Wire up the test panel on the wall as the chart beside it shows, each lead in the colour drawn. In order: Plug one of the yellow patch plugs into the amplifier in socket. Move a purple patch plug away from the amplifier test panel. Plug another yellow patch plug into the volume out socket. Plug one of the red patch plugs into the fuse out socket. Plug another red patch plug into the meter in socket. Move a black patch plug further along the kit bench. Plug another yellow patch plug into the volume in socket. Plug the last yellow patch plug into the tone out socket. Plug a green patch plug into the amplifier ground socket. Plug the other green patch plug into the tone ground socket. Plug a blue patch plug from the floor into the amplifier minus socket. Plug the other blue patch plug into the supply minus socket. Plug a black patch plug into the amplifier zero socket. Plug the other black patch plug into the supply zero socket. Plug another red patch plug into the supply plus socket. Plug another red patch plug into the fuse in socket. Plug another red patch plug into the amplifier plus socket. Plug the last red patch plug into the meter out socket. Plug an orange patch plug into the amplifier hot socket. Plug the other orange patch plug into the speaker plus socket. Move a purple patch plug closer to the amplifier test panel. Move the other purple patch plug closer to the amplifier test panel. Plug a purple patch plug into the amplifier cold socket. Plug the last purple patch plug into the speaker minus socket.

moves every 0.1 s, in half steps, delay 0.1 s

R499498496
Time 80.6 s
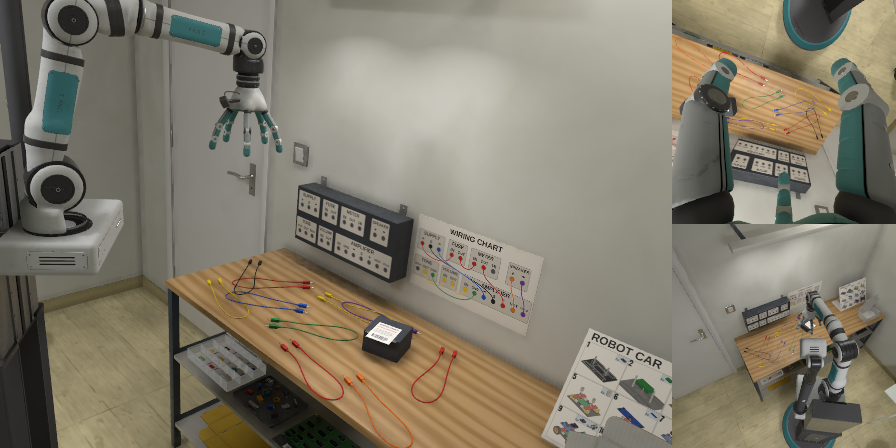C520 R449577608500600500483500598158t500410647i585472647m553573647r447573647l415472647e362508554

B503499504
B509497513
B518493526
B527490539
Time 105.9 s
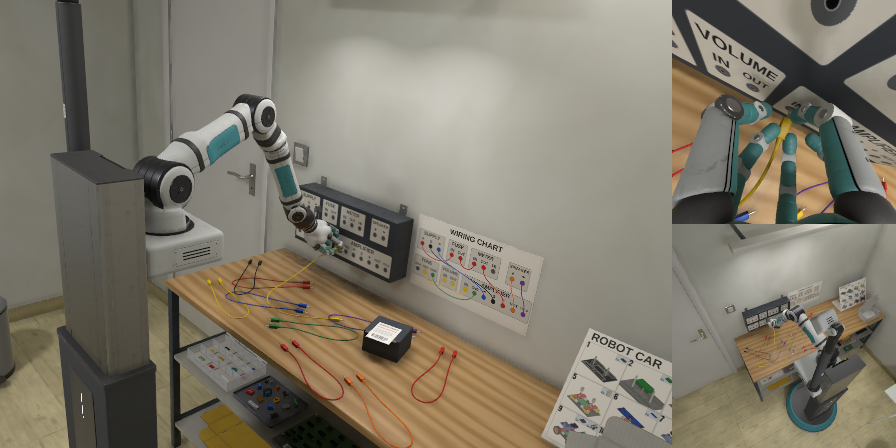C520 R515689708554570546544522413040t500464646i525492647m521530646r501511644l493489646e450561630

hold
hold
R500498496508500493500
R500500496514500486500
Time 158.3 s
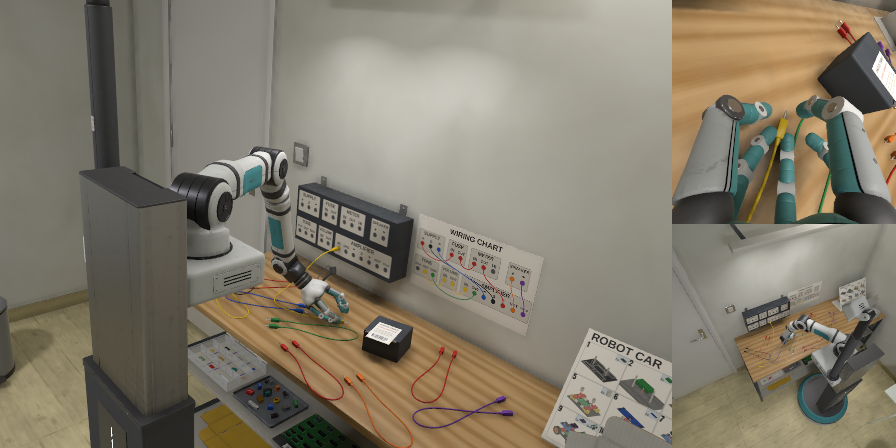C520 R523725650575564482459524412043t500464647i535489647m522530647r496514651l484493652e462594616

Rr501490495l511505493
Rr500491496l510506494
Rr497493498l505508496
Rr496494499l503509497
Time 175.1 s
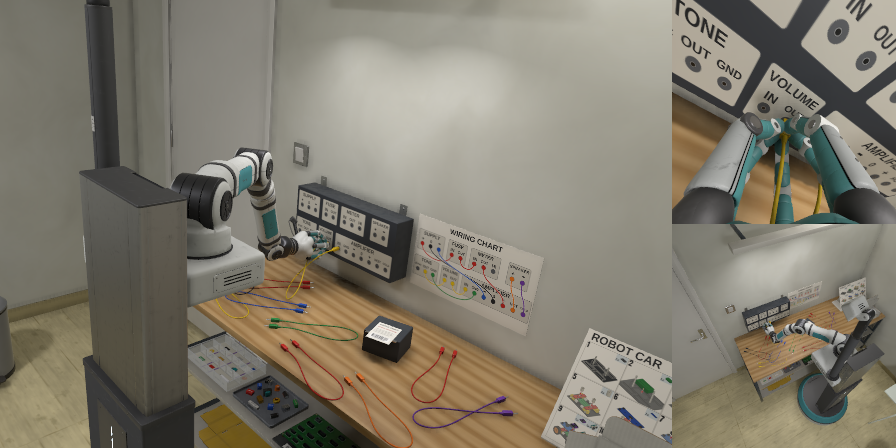C520 R507691720570517569563531429013t500485644i513496644m508512645r490510644l487494644e452596619

R468494465t500489502m509512502l485496502
R454486453495500504500t500497501i506498501m503505501r497505501l494498501
R447476445491500510500i501500501m500501501l500499501
R446466443489502515500t500501500i499501500
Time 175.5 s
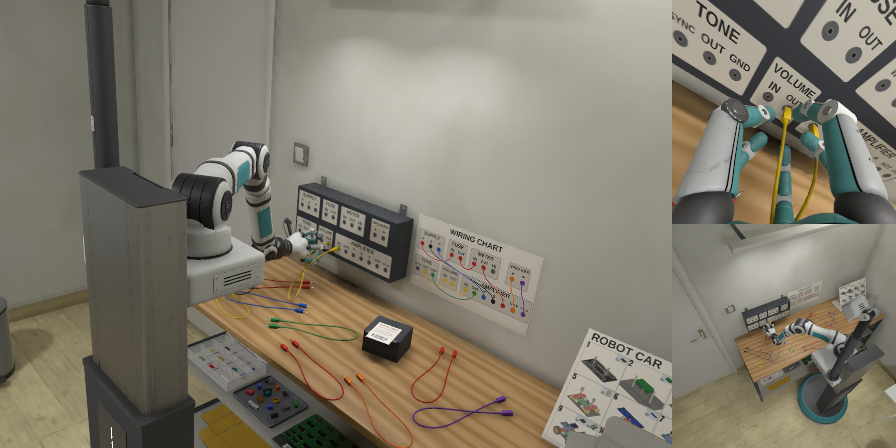C520 R498689712569521569563530428045t500470647i529490646m518525646r482525646l470491646e447584619

R448460447483502517500
R458462458484500515500m500499500r500499500
R472472472489500511500
R488486485
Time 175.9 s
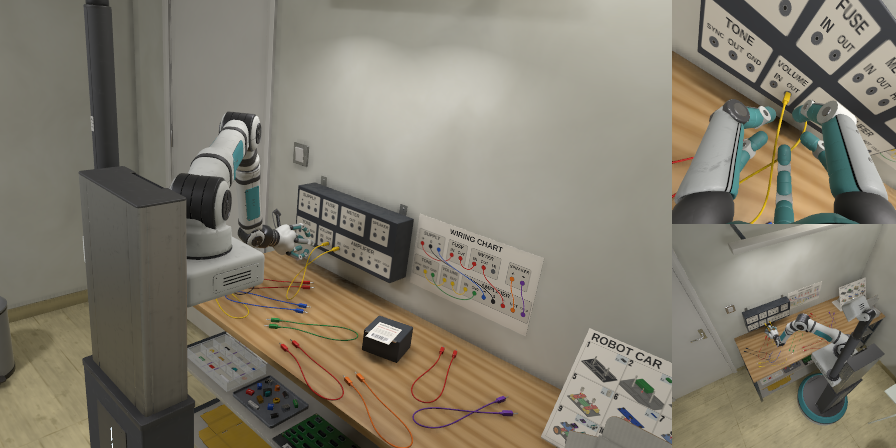C520 R488682701566535566559529425043t500470647i528491646m517524647r483524646l472490647e443567616

hold
hold
R499498498501500502500
hold
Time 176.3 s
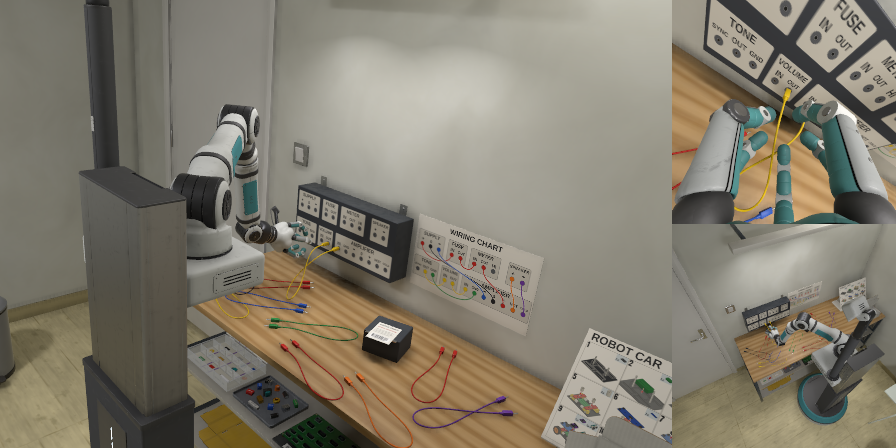C520 R487682701566537565559529424043t500470647i528491646m518524647r483524646l472490647e442566615

R500496496
R500492496
R501476497
R501458497
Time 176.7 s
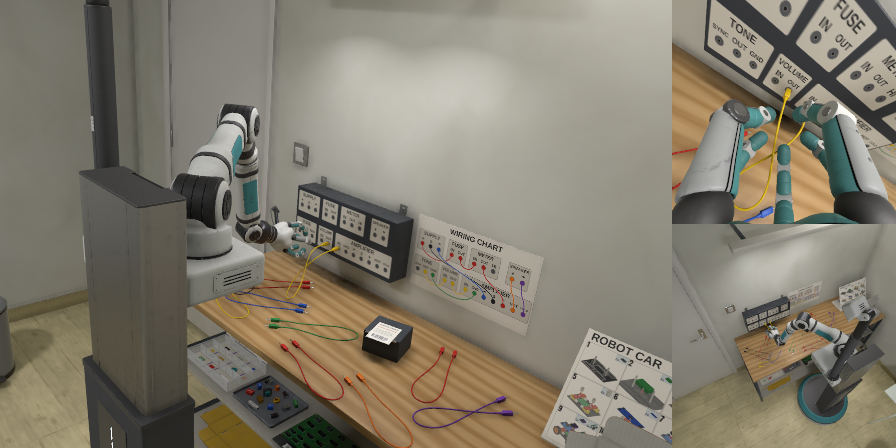C520 R487681701566538565559529424043t500470647i528491646m518524647r483524646l472490647e443564615

R501452497
R499458498
R499476498
R499490498
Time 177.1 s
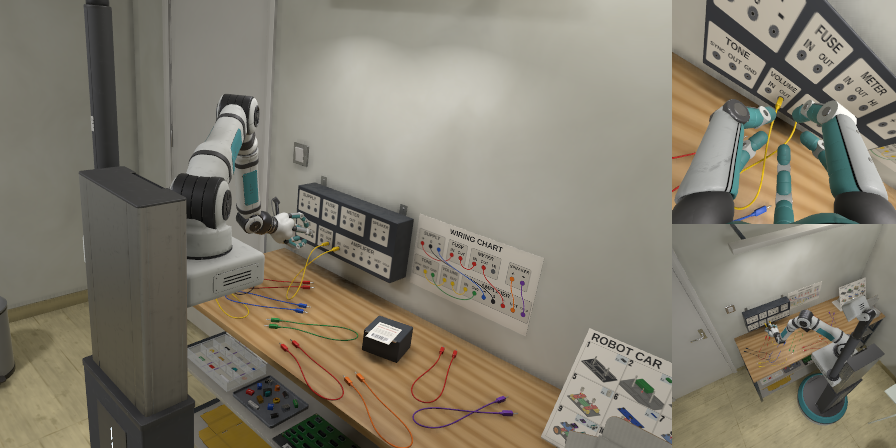C520 R487672701566537565559529424043t500470647i528491646m518524647r483524646l472490647e442558612

hold
hold
B500501500
B500507500
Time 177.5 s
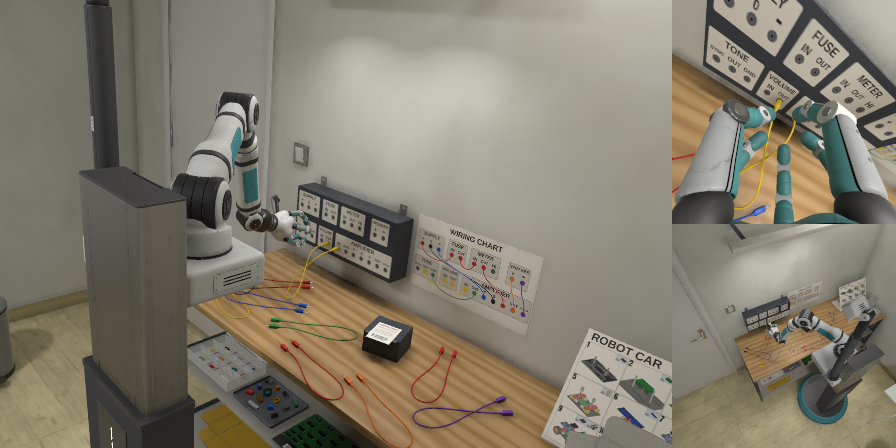C520 R487671701566538565559529424043t500470647i528491646m518524647r483524646l472490647e442558612

B500518499
B500531499
B500541499
B500547499
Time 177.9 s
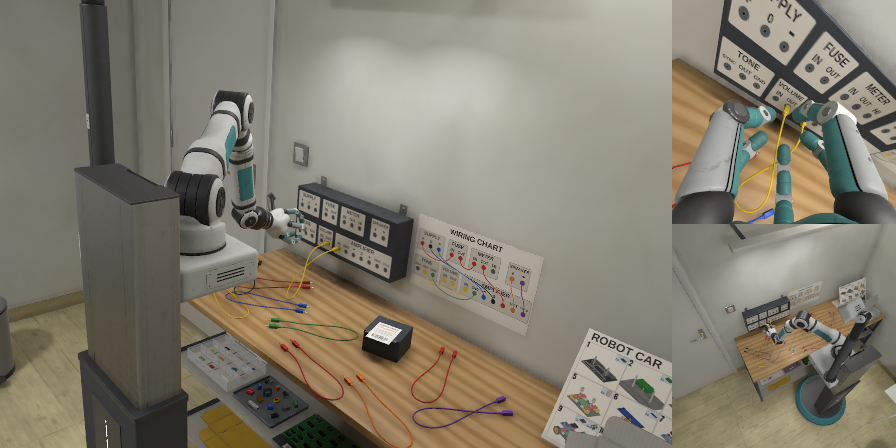C520 R479671709566538565558529424043t500470647i528491646m518524647r483524646l472490647e434558621

B500548499
B500545499
B501538500
B501528500
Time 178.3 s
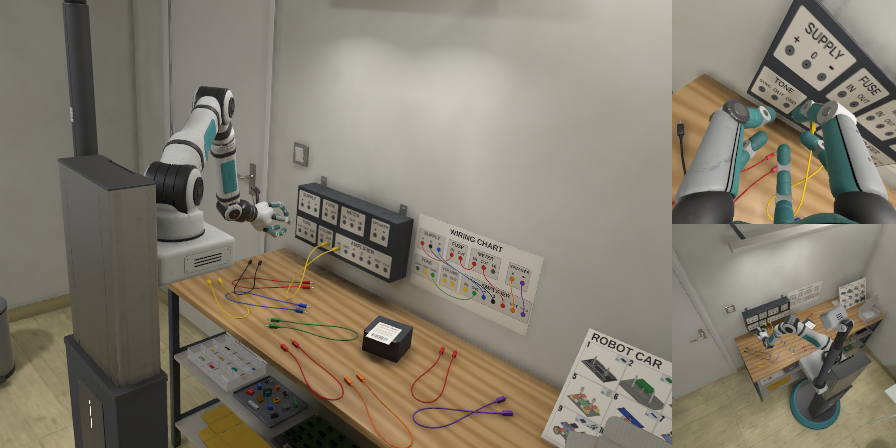C520 R465671724566537565558529424043t500470647i528491646m518524647r483524646l472490647e420558635

B500516500
hold
hold
hold
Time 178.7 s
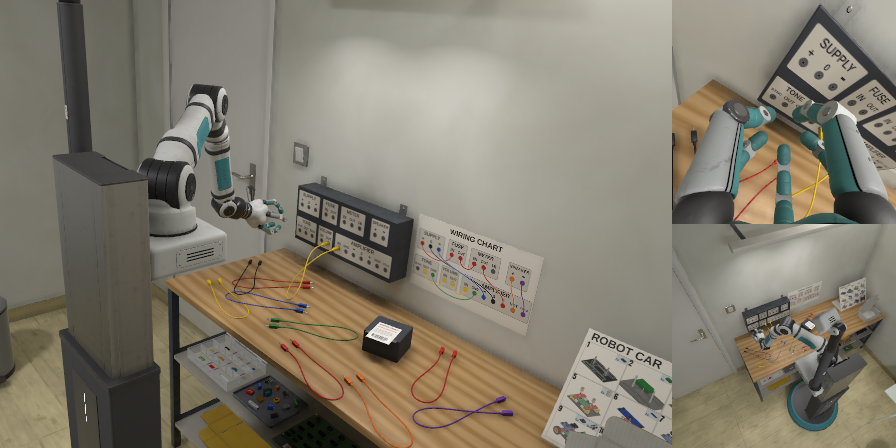C520 R463671726566537565558529424043t500470647i528491646m518524647r483524646l472490647e417557638

hold
hold
hold
hold
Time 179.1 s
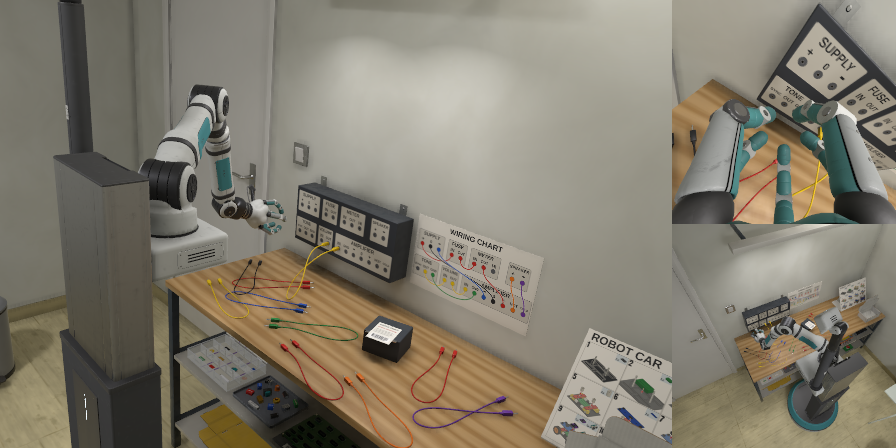C520 R462672726566538565558529424043t500470647i528491646m518524647r483524646l472490647e417558638

hold
R507502495498508501500
R512508493496518501500
R516518492497530503500
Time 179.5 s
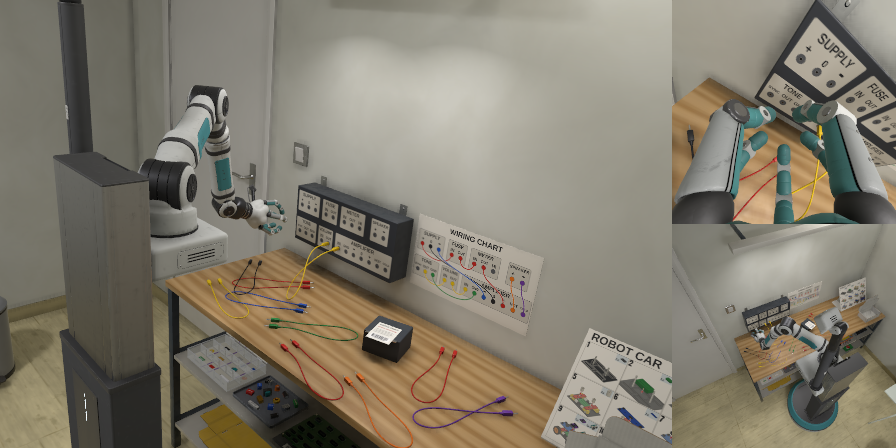C520 R464673726570539560553528420043t500470647i528491646m518524647r483524646l472490647e417559638

R522530490494538507500
R523550487492544512500
R524564484492546518500
R521578483493546522500
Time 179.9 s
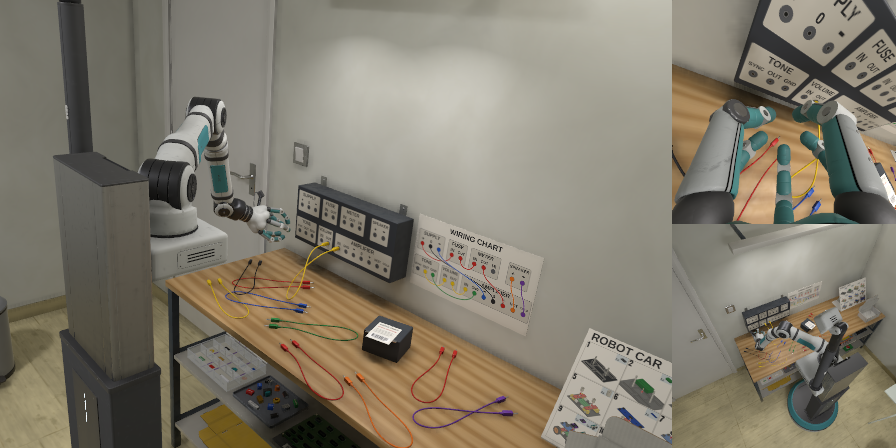C520 R469684723581548533522526406043t500470647i528491646m518524647r483524646l472490647e415571643

R520584484494542524500
R514582486495534521500
R511570489498526518500
R506552493501516513500
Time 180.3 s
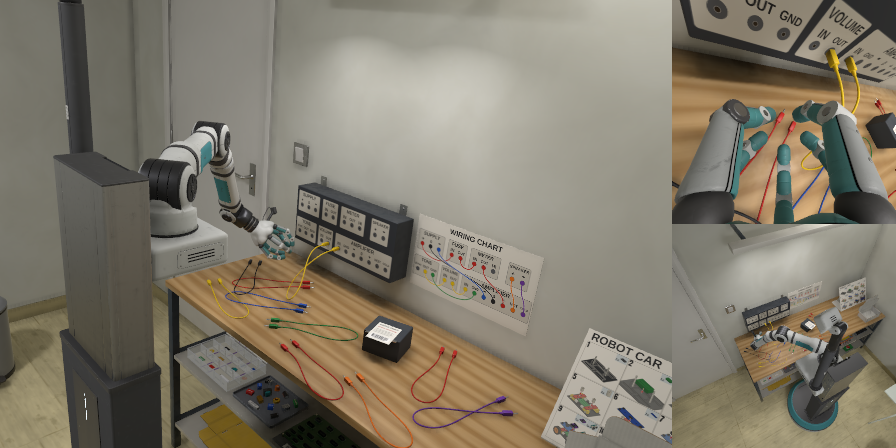C520 R473703720578562509492524403043t500470647i528491646m518524647r483524646l472490647e418588646

R504532494501508508500
R502512495
R501500497
hold
